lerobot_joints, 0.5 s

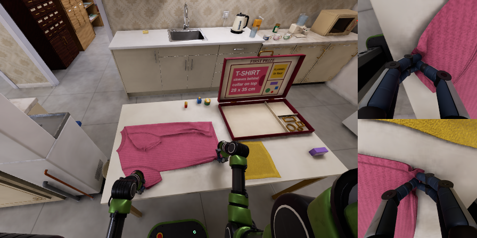R joints 17 -5 107 22 -69 144, 477 -304 18, 0 0 -100, -96 -29 0, 0, tips 0 -5 145, 12 6 147, -12 5 146. L joints -8 -27 124 5 -58 173, 354 176 18, 0 0 -100, 97 -24 0, 0, tips 0 0 144, 12 0 146, -12 -2 145. Torso joints 644. Base. Head -6 49. Camera 108 -8 847, 66 -7 -75, -10 -100 0
{"right_j1.pos": 17.2, "right_j2.pos": -5.3, "right_j3.pos": 107.1, "right_j4.pos": 22.4, "right_j5.pos": -68.6, "right_j6.pos": 144.0, "right_grip.pos": 0, "right_thumb_x.pos": 0.0, "right_thumb_y.pos": -5.0, "right_thumb_z.pos": 145.3, "right_index_x.pos": 11.5, "right_index_y.pos": 6.2, "right_index_z.pos": 146.8, "right_middle_x.pos": -11.5, "right_middle_y.pos": 5.1, "right_middle_z.pos": 146.3, "left_j1.pos": -7.8, "left_j2.pos": -27.1, "left_j3.pos": 124.4, "left_j4.pos": 4.6, "left_j5.pos": -57.5, "left_j6.pos": 172.9, "left_grip.pos": 0, "left_thumb_x.pos": 0.0, "left_thumb_y.pos": 0.2, "left_thumb_z.pos": 143.5, "left_index_x.pos": 11.5, "left_index_y.pos": 0.1, "left_index_z.pos": 146.1, "left_middle_x.pos": -11.5, "left_middle_y.pos": -2.0, "left_middle_z.pos": 145.2, "t1.pos": 643.8, "forward.pos": 0.0, "left.pos": 0.0, "turn_left.pos": 0.0, "pan.pos": -5.7, "tilt.pos": 48.8}

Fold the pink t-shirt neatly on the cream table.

{"right_j1.pos": 16.9, "right_j2.pos": -3.7, "right_j3.pos": 108.7, "right_j4.pos": 21.8, "right_j5.pos": -71.4, "right_j6.pos": 145.6, "right_grip.pos": 0, "right_thumb_x.pos": 0.0, "right_thumb_y.pos": 23.6, "right_thumb_z.pos": 126.7, "right_index_x.pos": 11.5, "right_index_y.pos": -17.7, "right_index_z.pos": 133.9, "right_middle_x.pos": -11.5, "right_middle_y.pos": -17.0, "right_middle_z.pos": 133.9, "left_j1.pos": -7.7, "left_j2.pos": -25.4, "left_j3.pos": 127.0, "left_j4.pos": 5.5, "left_j5.pos": -61.9, "left_j6.pos": 171.7, "left_grip.pos": 0, "left_thumb_x.pos": 0.0, "left_thumb_y.pos": -24.5, "left_thumb_z.pos": 127.3, "left_index_x.pos": 11.5, "left_index_y.pos": 21.5, "left_index_z.pos": 133.1, "left_middle_x.pos": -11.5, "left_middle_y.pos": 16.9, "left_middle_z.pos": 134.1, "t1.pos": 643.7, "forward.pos": -0.1, "left.pos": 0.0, "turn_left.pos": 0.0, "pan.pos": -5.6, "tilt.pos": 48.8}
